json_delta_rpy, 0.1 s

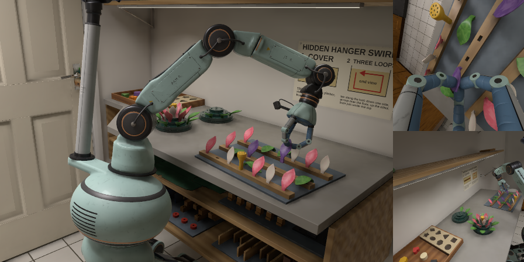R 198 -444 98, -49 14 -86, 82 -26 -50, 3, tips 0 -11 133, 8 5 132, -7 5 132. Base. Camera -830 -818 499, 77 55 -32, 59 -81 2

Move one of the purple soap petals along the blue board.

{"arm": {"position": {"x": 1.5, "y": 6.9, "z": -2.6}, "rotation": {"roll": 0.4, "pitch": 0.7, "yaw": -0.6}, "grip": 0.00}}
